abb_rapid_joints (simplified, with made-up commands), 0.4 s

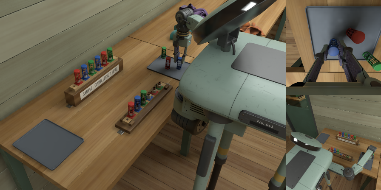R joints 104 103 -83 85 -78 98 -107, 507 -486 65, 0 0 -100, 100 0 0, 25. Torso joints 554. Base. Camera -26 730 882, 41 -65 -63, -84 -54 1
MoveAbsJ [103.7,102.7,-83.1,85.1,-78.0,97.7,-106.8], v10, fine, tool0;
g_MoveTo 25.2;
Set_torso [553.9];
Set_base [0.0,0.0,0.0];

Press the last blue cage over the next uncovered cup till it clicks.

MoveAbsJ [104.4,104.6,-81.1,87.1,-75.8,99.3,-104.8], v80, fine, tool0;
g_MoveTo 16.0;
